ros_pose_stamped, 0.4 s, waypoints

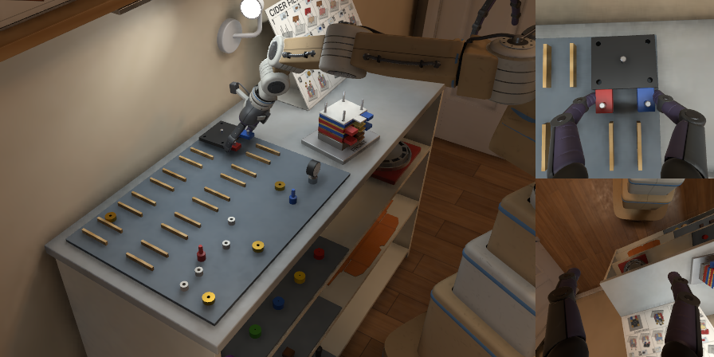R 387 -133 267, 0 0 -100, 0 100 0, 126, tips 0 -74 146, 0 74 147. L 589 501 31, 41 20 -89, 44 -90 0, 76, tips 0 47 146, 0 -46 146. Base. Camera -502 1074 871, 67 -41 -62, -52 -86 0
right_pose: {position: {x: 0.3869, y: -0.1327, z: 0.2671}, orientation: {x: 0.000, y: -1.000, z: 0.001, w: 0.001}}
right_gripper: {position: 0.1261}
right_thumb: {thumb_x: 0.0000, thumb_y: -0.0744, thumb_z: 0.1461}
right_index: {index_x: 0.0000, index_y: 0.0737, index_z: 0.1467}
left_pose: {position: {x: 0.5889, y: 0.5012, z: 0.0309}, orientation: {x: -0.948, y: -0.219, z: -0.227, w: 0.051}}
left_gripper: {position: 0.0764}
left_thumb: {thumb_x: 0.0000, thumb_y: 0.0471, thumb_z: 0.1457}
left_index: {index_x: 0.0000, index_y: -0.0460, index_z: 0.1464}
base: {forward: 0.0000, left: 0.0000, turn_left: 0.000}

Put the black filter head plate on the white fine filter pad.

right_pose: {position: {x: 0.3868, y: -0.1327, z: 0.2672}, orientation: {x: 0.000, y: -1.000, z: 0.001, w: 0.001}}
left_pose: {position: {x: 0.5832, y: 0.4976, z: 0.0893}, orientation: {x: -0.947, y: -0.220, z: -0.227, w: 0.051}}
left_gripper: {position: 0.0618}
left_thumb: {thumb_x: 0.0000, thumb_y: 0.0019, thumb_z: 0.1329}
left_index: {index_x: 0.0000, index_y: 0.0150, index_z: 0.1214}
